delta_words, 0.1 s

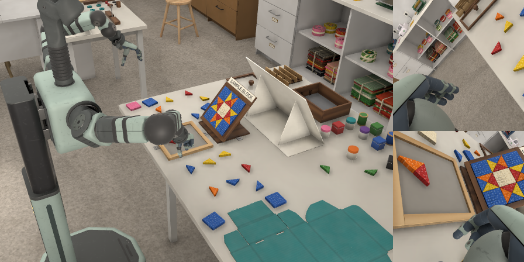R -47 1012 1303, 0 100 0, 46 0 89, 23, tips 12 15 104, 12 64 106, 6 36 62, -8 34 55. L -306 878 1831, -1 100 0, -79 -1 -62, 81, tips 13 10 103, 18 -89 104, 3 -89 105, -11 -90 102. Base. Camera 1929, 0 57 82, 100 0 0

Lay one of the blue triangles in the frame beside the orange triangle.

R right 16 near 28 cw 12 close 1t500500500i500500500m499500499r500500500 L right 0 B500500500
